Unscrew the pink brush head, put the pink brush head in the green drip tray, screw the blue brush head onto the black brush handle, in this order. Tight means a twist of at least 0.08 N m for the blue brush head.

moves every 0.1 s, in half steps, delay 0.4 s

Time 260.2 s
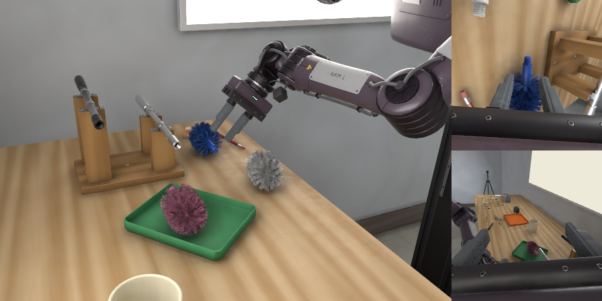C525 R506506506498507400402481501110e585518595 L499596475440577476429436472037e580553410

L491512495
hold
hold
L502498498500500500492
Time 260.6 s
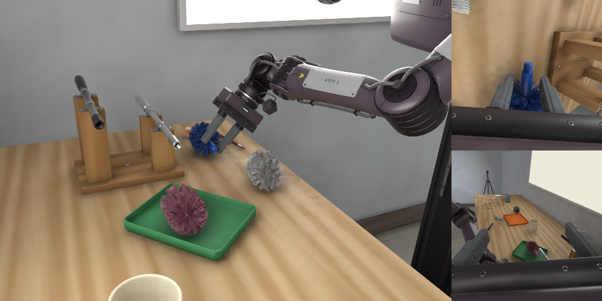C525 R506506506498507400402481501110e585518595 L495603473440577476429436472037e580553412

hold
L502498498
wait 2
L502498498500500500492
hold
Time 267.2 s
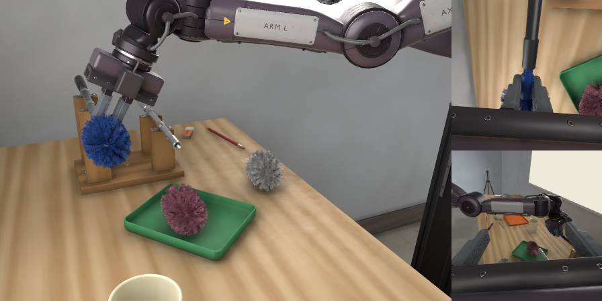C525 R506506506498507400402481501110e585519595 L451569407457588482581547535015e561528423

L498494498483500536500e546566491
L498494498485502536500
L498494500485502536500
L500494500485500534500
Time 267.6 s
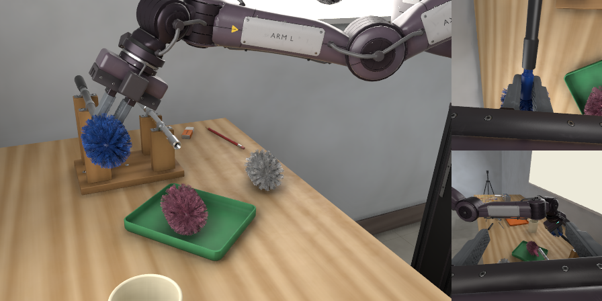C525 R506506506498507400402481500110e585518595 L451569406450584479577554533015e566536424

L500494500485500532500
L503494496491502519500
L505496495497500506500e504506488
L505496493e499500490
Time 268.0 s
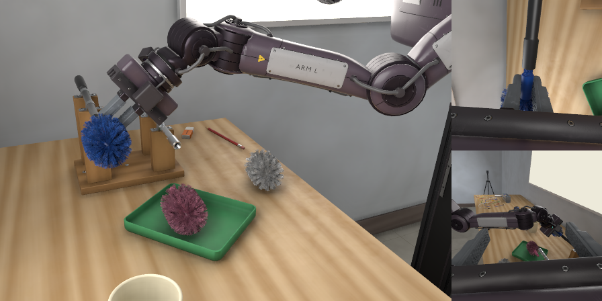C525 R506506506498507400402481500110e585518595 L450568406427561469556579524015e577550424

hold
L505496495
hold
L505498495500500500510
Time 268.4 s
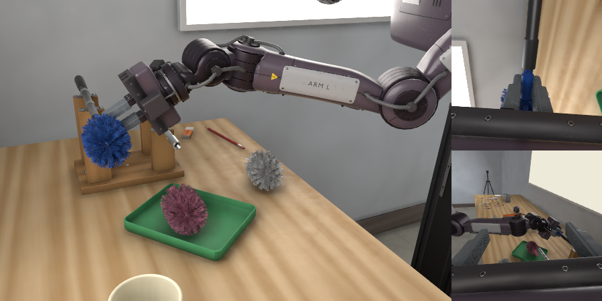C525 R506506506498507400402481501110e585518595 L450567406419547465543588519015e582555423

L503498496500500500506
L502498498
hold
L504500499
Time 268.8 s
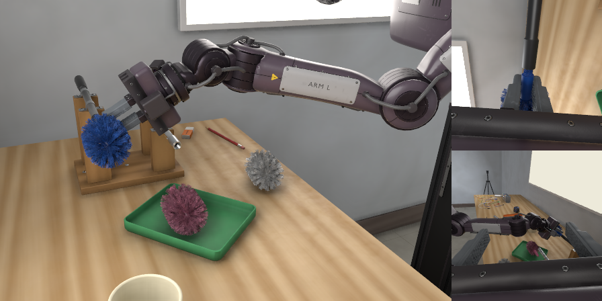C525 R506506506498507400402481500110e585518595 L450567406419547465543588519015e582555423

L500496498
L498492498
L495498495503500492500
L487506492507500483500
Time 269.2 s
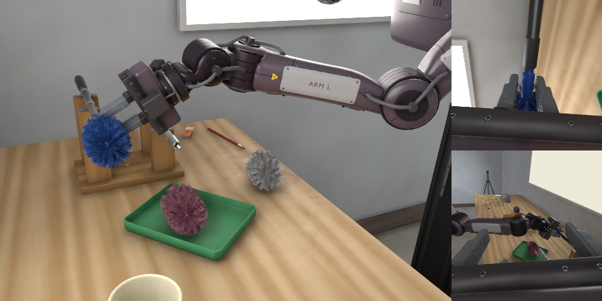C525 R506506505498507400402481500110e585518595 L450567406419547465543588519025e582555423

L481514489510500475500
L479518489512500473500
L483518491511500477500
L491514495509502481500
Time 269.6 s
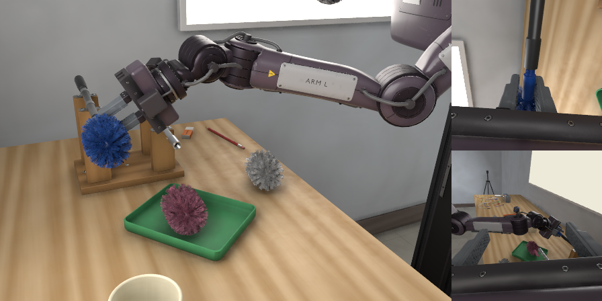C525 R506506506498507400402481501110e585518595 L449568405421552466547586520021e580554423

L502512498506502489500
L512508502
L519498505
L521486507
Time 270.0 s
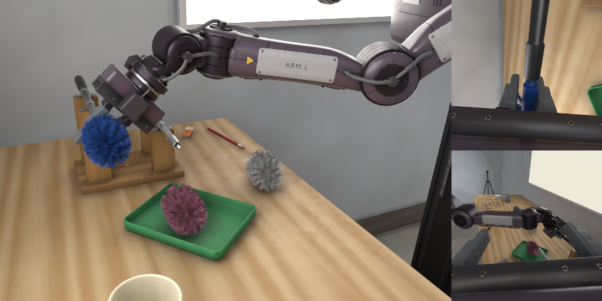C525 R506506506498507400402481501110e585518595 L445573404433568471563573527021e571544422

L527480510
L530474513
L527476512
L521480509
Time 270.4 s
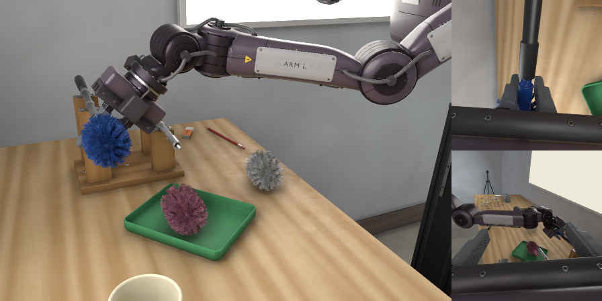C525 R506506506498507400402481501110e585518595 L446574404435571472565571528021e571543423

L508484501
L495488495
L487498492
L485510490
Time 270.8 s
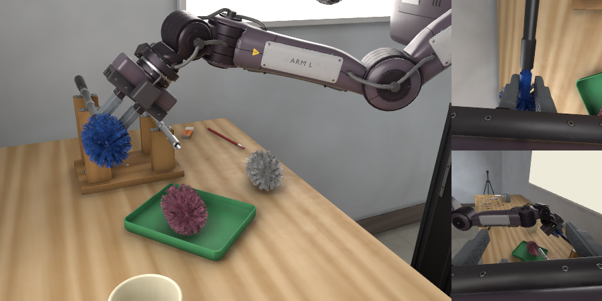C525 R506506506498507400402481500110e585519595 L451568407435570472565571528021e573546423

L479516489
L476520486
L477518489
L483514489
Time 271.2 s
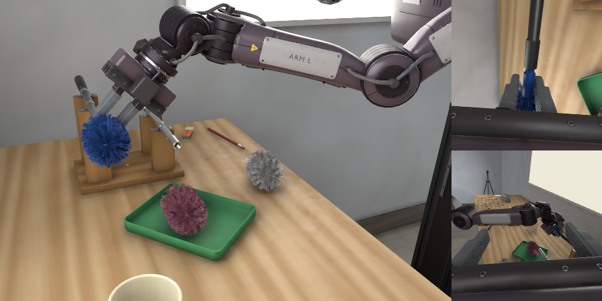C525 R506506506498507400402481501110e585518595 L450567407435571472565570528021e572545423

L497512495
L510508501
L519500505
L521484505
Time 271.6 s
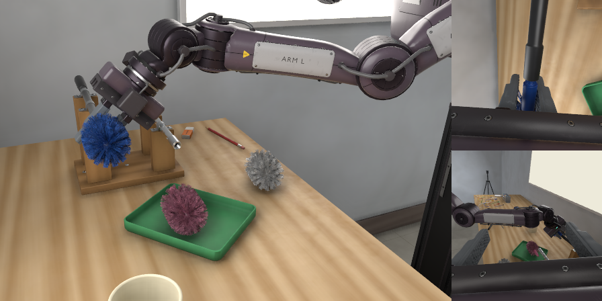C525 R506506506498507400402481501110e585518595 L446572405435571472565570528021e569542423

L527478510
L530474513e511514496
L529476510
L521482507
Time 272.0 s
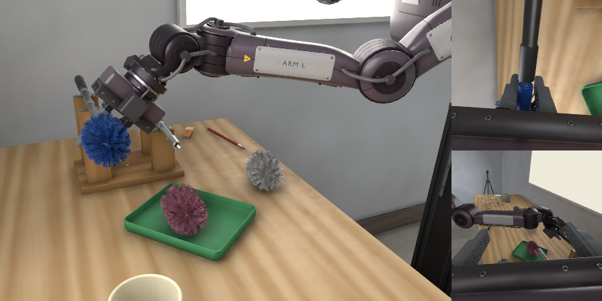C525 R506506506498507400402481500110e585518595 L447573405435571472565571528021e570543423

L508484501
L495488495
L487498492
L483510489
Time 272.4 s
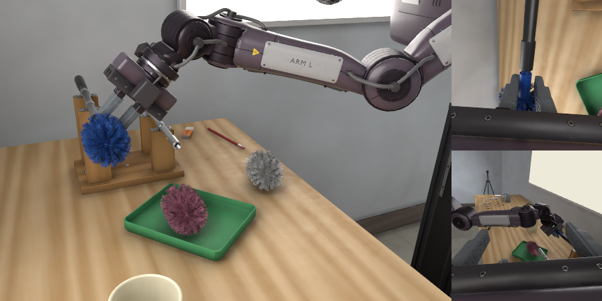C525 R506506506498507400402481500110e585519595 L451568407435570472565571528021e573546423

L477516489
L476522486
L477518489
L483514489
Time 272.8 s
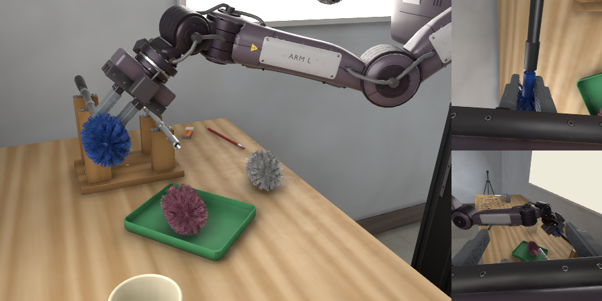C525 R506506506498507400402481501110e585518595 L450567407435571472565570528021e572545423

L497510495
L510508501
L519500505
L523486507
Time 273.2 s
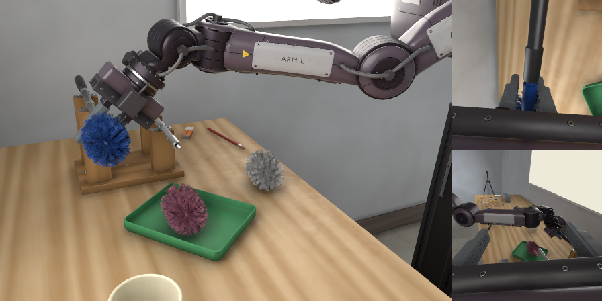C525 R506506506498507400402481501110e585518595 L446572405435571472565570528021e569541423

L527478510
L530474513
L529476510
L521480507
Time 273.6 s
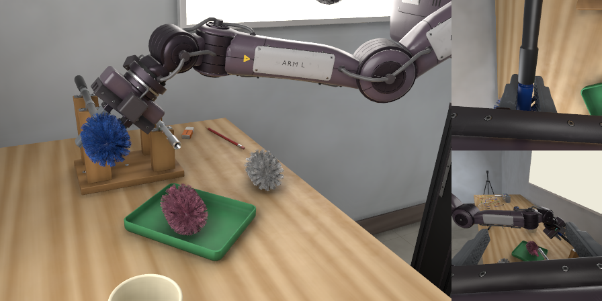C525 R506506506498507400402481500110e585518595 L446574405435571472565571528021e570543423

R504498499 L508484501
L495486495
L487496492
L483510491
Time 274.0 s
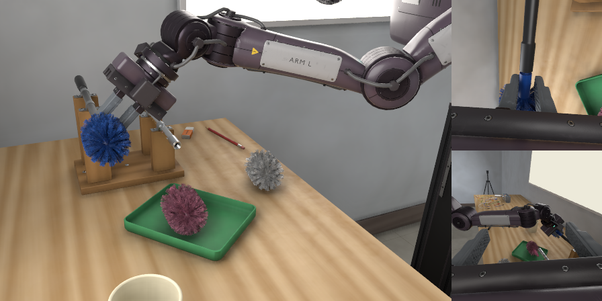C525 R506506506498507400402481500110e585519595 L451568408435570472565571528021e573546423

L477518489
L475520488
L477518489
L483514489
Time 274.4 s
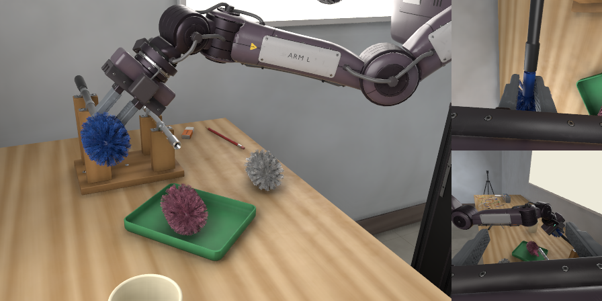C525 R506506506498507400402481501110e585518595 L450567407435571472565570528021e572545423

R506498499 L497512495
L512508502
L525494506
L531474511e512518498
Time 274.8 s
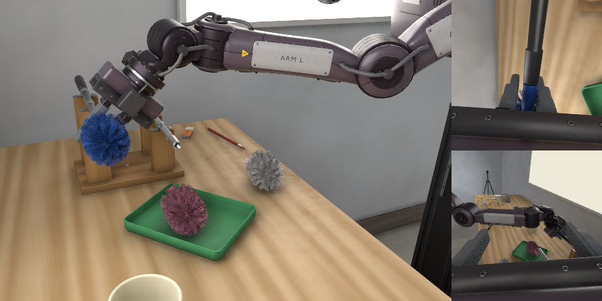C525 R506506506498507400402481501110e585518595 L445573406435571472565570528021e569541423

L536468513e514520488
L532468513e511516483
R506498499 L516474504
L497484495
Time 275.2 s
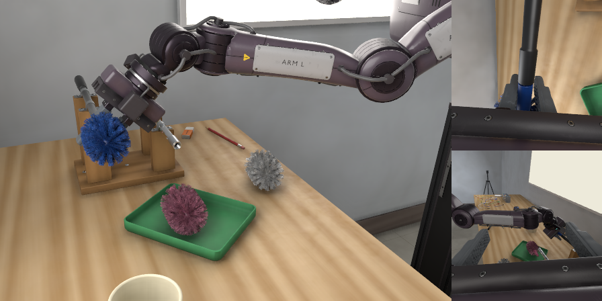C525 R506506506498507400402481501110e585519595 L446573406435571472565571528021e570543424

L481502491
L473522488
L468528485
L472524486
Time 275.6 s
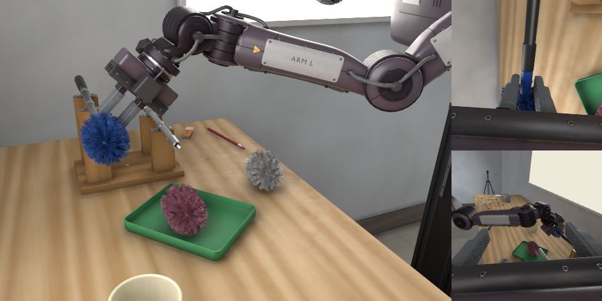C525 R507506506498507400402481500110e585519595 L451567408435571472565571528021e573547421

L483514489
hold
R504498499 L497498495
hold
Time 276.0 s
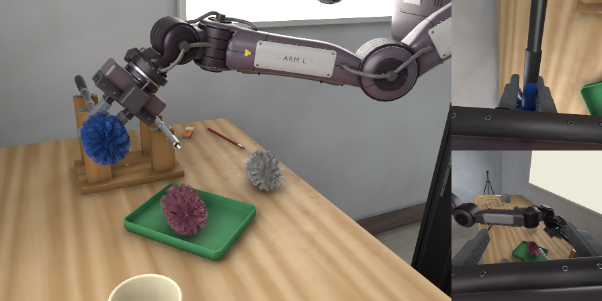C525 R507506506498507400402481501110e585518595 L446572406435571472565571528021e570542422

hold
L502498498500500500503
L508500499500500498500
L518494505506500487500
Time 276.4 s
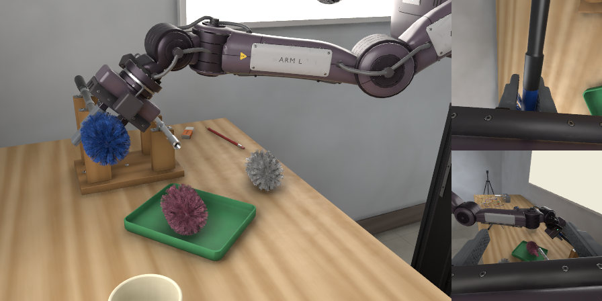C525 R506506506498507400402481501110e585518595 L444573406435571472565571528021e568541422

L529486508512500473500
L531478511515500468500
L527478510513500468500
L518484505507500481500
L510494501503500494500
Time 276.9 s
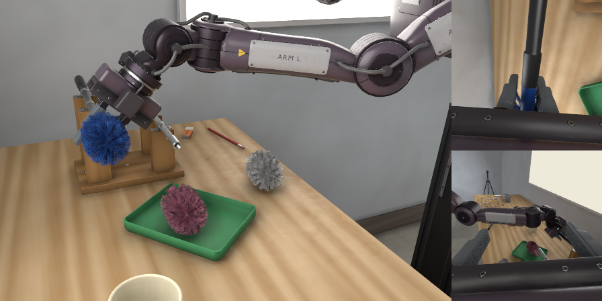C525 R506506506498507400402481501110e585519595 L446573407440576474570565530024e568540422

hold
L504498499500500500494
hold
hold
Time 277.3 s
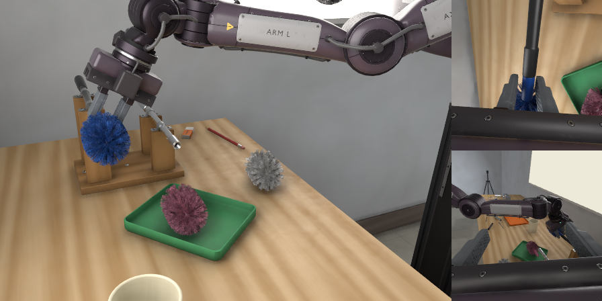C525 R506506506498507400402481501110e585519595 L450569408455587480580549534024e563531421

hold
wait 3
L505498497500500500494
hold
L505498497500500500495
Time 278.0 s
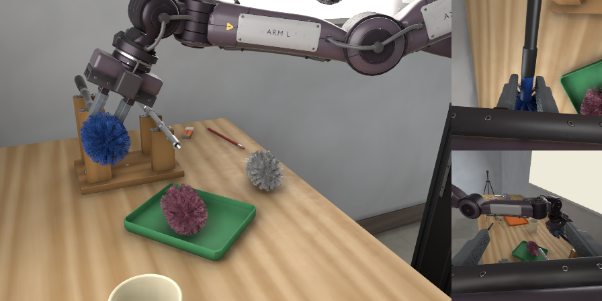C525 R506506506498507400402481501110e585519595 L450569409455587480580549534024e563531421

hold
L504498499500500500495
L503498496500500502504
L501496496496500514500
L501496496490500529500
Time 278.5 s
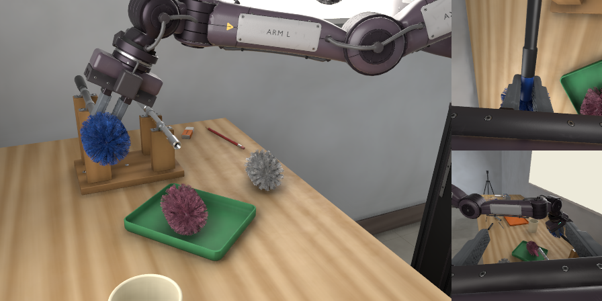C525 R506506506498507400402481501110e585519595 L450569409455587480580549534015e563531421

L499494496485500534500
L499494496485500534500
L499494496485500534500e539548498
L501494496485500534500
L501494496487500534500
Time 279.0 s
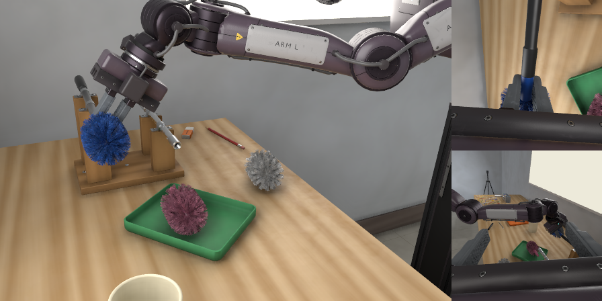C525 R506506506498507400402481500110e585519595 L450569408444579476573561531015e566538421

L501494496487502532500
L503494496491502519500
L505496497497500508500
hold
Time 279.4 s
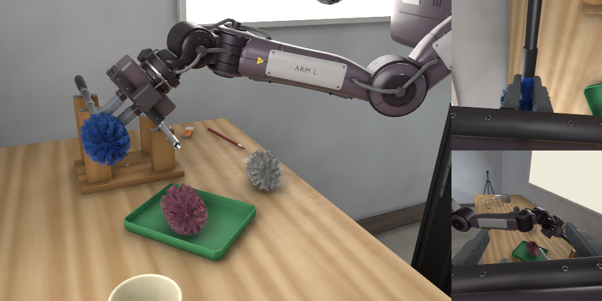C525 R506506506498507400402481500110e585519595 L449568408426559468555580523015e575549421

hold
L503494496494500515500
L503494496488500527500
L503494496491500519500
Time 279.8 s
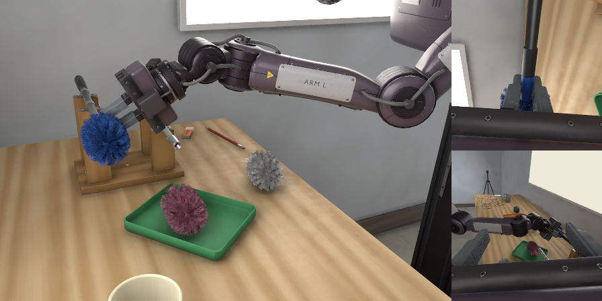C525 R506506506498507400402481501110e585518595 L449568408420549466545587519015e580554421

L503496496497500508500
hold
hold
L503498496500500502515
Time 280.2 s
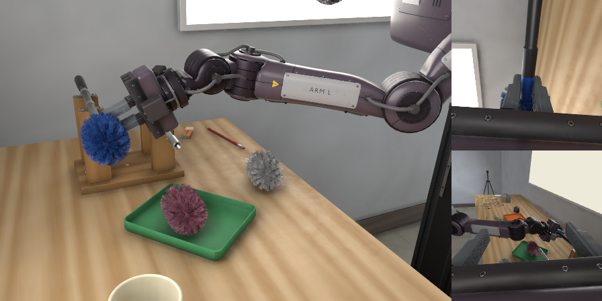C525 R506506506498507400402481500110e585519595 L448567408415537464534593515015e583556421

hold
hold
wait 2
L504498501
L506496503500500498512
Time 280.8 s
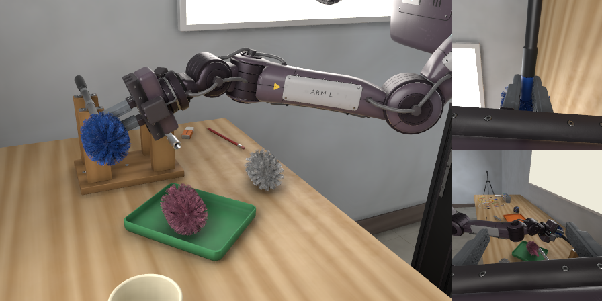C525 R506506506498507400402481501110e585519595 L448567408414536464533593514015e583557421

L517488507503500490500
L532478513507500483540
L544472517509500477540
L550464520512500475540
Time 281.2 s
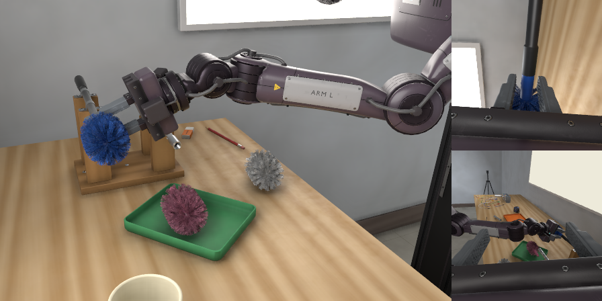C525 R506506506498507400402481500110e585519595 L448567407414536463533593514030e584557421

L554450520512500473540e477482493
L556440520510498473500e465470479
L552438518509498477500e456462469
L546442517509500481500e453454451
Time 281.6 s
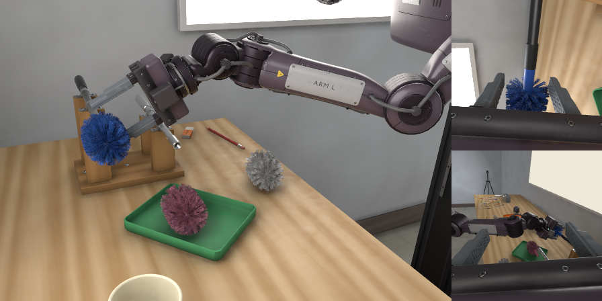C525 R506506506498507400402481501110e585519595 L454563410419547465543588518070e584557422

L536454513506500485500e458454441
L527470506506498489500e469460447
L516484500e482476471
hold
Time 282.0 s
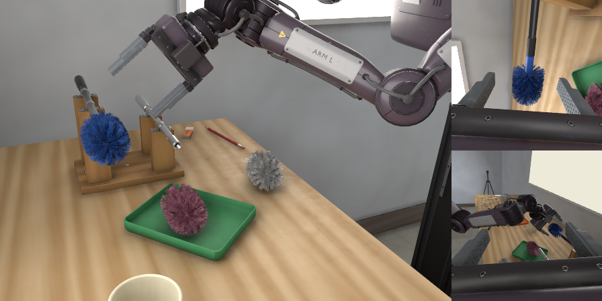C525 R506506506498507400402481500110e585518595 L466551415429564470559577525097e578552418

hold
hold
hold
hold
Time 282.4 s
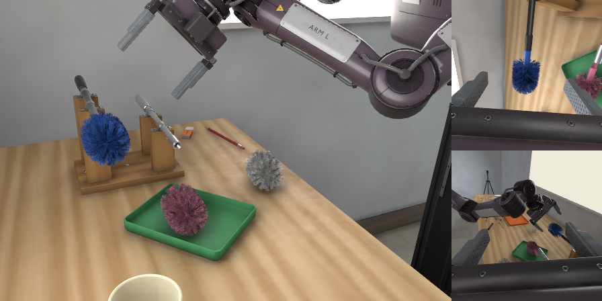C525 R506506506498507400402481501110e585518595 L471545417435570472565571528110e572545407

L504496499
hold
L502496498
hold
hold
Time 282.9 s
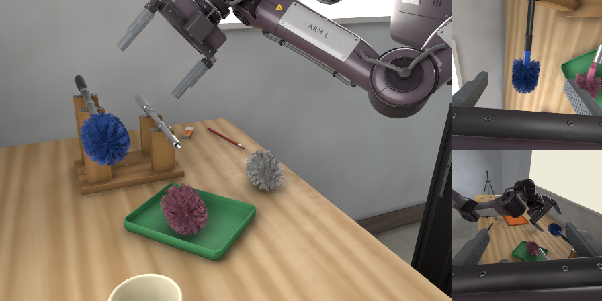C525 R506506506498507400402481501110e585518595 L471545417435570472565571528110e572544406

hold
hold
hold
hold
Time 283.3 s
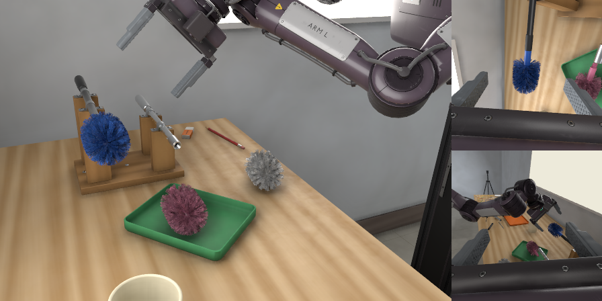C525 R506506506498507400402481501110e585518595 L471544417435570472565571528110e572544406

hold
hold
hold
hold
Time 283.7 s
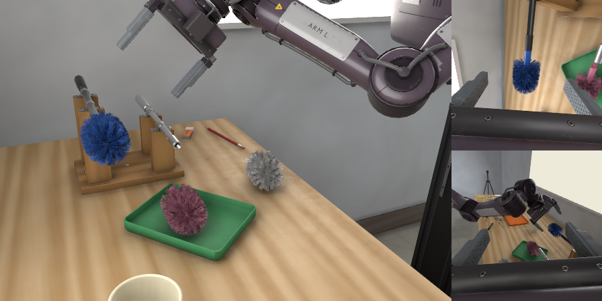C525 R506506506498507400402481501110e585518595 L471544417435570472565571528110e572544406

hold
hold
